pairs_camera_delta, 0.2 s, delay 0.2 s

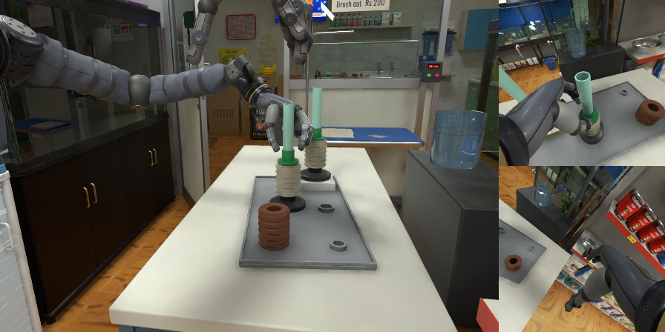R -4 -127 409, 2 96 28, 100 1 -9, 96, tips 15 -12 123, 21 106 124, 4 106 125, -13 107 122, -28 104 102. L 88 -47 817, 5 97 -23, -99 9 13, 40, tips 15 -19 124, 24 -74 125, 7 -74 125, -10 -40 64, -21 -39 57. Camera 337, -2 -96 -28

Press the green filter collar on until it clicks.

R: position x=+0 y=+0 z=+0 | L: position x=-1 y=+16 z=-1 rotation rx=-6.3 ry=+0.5 rz=-0.7 grip=+1 thumb thumb_x=+0 thumb_y=+0 thumb_z=+0 index index_x=+0 index_y=+1 index_z=+0 middle middle_x=+0 middle_y=+0 middle_z=+0 ring ring_x=+0 ring_y=+0 ring_z=+3 little little_x=+0 little_y=+0 little_z=+2
